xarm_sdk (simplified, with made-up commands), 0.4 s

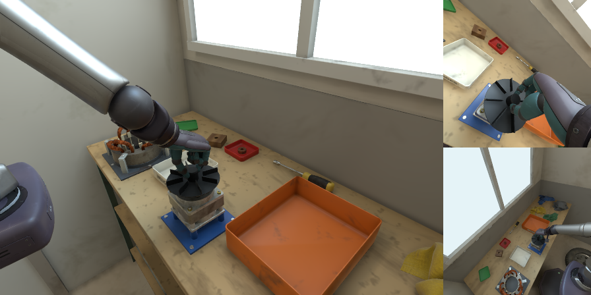R 454 -143 997, 0 1 -100, 100 6 1, 9, tips 15 31 124, 17 66 125, 6 45 63, -10 43 56, -22 42 51. Base. Camera 214 -590 1360, 52 69 -51, 78 -62 -5
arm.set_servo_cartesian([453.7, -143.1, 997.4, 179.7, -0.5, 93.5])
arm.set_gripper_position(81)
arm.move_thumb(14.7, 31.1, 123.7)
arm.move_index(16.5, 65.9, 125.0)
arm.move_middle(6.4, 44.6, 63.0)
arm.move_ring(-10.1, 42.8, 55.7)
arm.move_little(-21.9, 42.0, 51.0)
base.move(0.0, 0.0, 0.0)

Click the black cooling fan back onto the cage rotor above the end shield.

arm.set_servo_cartesian([453.7, -142.5, 995.2, 179.7, -0.5, 93.6])
arm.set_gripper_position(0)
arm.move_thumb(17.6, 51.1, 116.7)
arm.move_index(18.1, 45.0, 117.8)
arm.move_ring(-10.3, 43.0, 55.3)
arm.move_little(-21.5, 42.0, 51.0)
base.move(0.1, 0.0, 0.0)
